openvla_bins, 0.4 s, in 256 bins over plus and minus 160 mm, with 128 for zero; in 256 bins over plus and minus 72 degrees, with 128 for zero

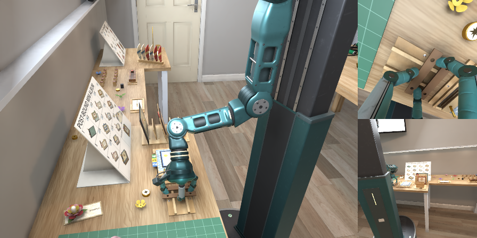R 2 266 910, -1 86 51, -14 -51 85, 52, tips 0 -6 152, 42 24 152, -42 24 152. Base. Camera 709, 1 -86 -52

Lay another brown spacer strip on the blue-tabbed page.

127 94 125 130 128 128 86 128 128 128 128 128 128 128 128 128 128 128 128
